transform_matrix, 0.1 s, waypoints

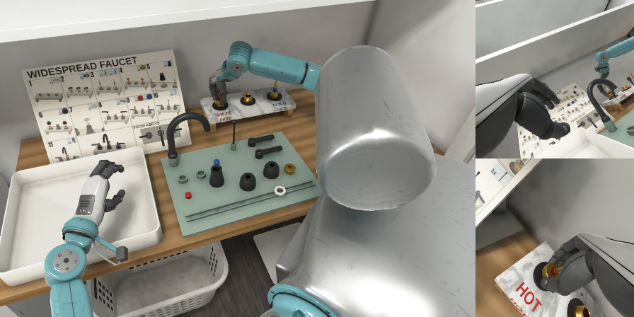R 663 -372 90, -1 0 -100, 91 -42 -1, 27, tips 16 27 124, 21 67 125, 4 69 125. L 588 109 148, 35 -78 -52, -37 39 -84, 40, tips 15 -19 124, 21 -75 125, 4 -74 125. Base. Camera 81 375 709, 40 -60 -69, -82 -57 2
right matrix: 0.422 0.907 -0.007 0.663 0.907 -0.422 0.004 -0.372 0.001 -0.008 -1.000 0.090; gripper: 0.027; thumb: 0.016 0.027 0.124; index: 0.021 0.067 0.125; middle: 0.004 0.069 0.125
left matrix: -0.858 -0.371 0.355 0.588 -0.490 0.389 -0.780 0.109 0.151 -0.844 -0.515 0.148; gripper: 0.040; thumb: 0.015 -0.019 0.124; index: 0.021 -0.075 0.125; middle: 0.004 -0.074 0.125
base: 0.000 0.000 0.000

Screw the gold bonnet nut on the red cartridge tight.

right matrix: 0.790 0.612 -0.003 0.664 0.612 -0.790 0.000 -0.373 -0.002 -0.002 -1.000 0.090; gripper: 0.012; thumb: 0.016 0.044 0.119; index: 0.021 0.056 0.122; middle: 0.005 0.062 0.123
left matrix: -0.853 -0.378 0.359 0.588 -0.499 0.392 -0.773 0.109 0.151 -0.838 -0.524 0.148; thumb: 0.014 -0.019 0.124; middle: 0.004 -0.075 0.125
